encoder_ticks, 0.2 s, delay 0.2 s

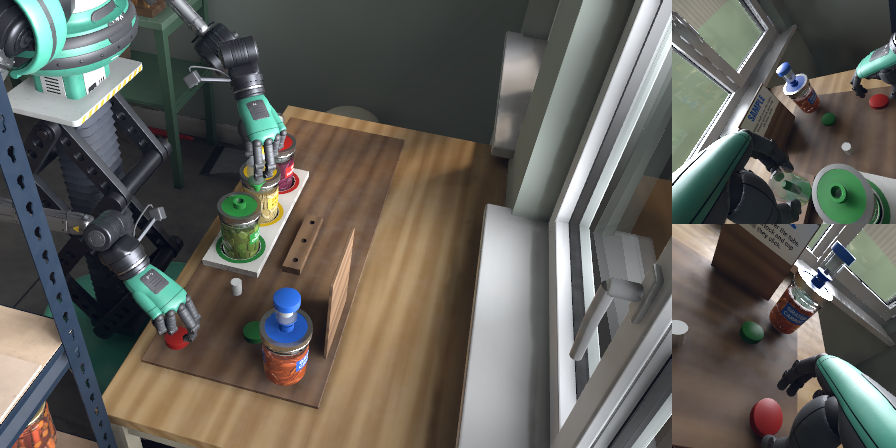R joints -23 42 11 110 26 -51 27, 393 -420 53, 3 -1 -100, 97 -26 3, 53, tips 15 13 124, 23 81 125, 6 81 125, -10 40 66, -21 40 60. L joints 46 2 -52 95 28 -83 16, 452 -137 234, 1 0 -100, -70 71 -1, 28, tips 15 -26 124, 24 -69 125, 6 -68 125, -10 -42 56, -22 -42 51. Torso joints 355. Base. Camera 806 -1079 963, -14 74 -65, 97 25 7
1785,2522,2170,3304,2340,1464,2353,53,15,13,124,23,81,125,6,81,125,-10,40,66,-21,40,60,2570,2066,1460,3130,2371,1107,2226,28,15,-26,124,24,-69,125,6,-68,125,-10,-42,56,-22,-42,51,355,0,0,2048

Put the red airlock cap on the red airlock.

1785,2522,2170,3304,2340,1463,2353,53,15,14,124,23,81,125,6,81,125,-10,40,66,-21,40,60,2537,2057,1422,3170,2333,1096,2269,13,18,-51,116,22,-54,121,6,-56,121,-11,-43,56,-22,-42,51,355,0,0,2048
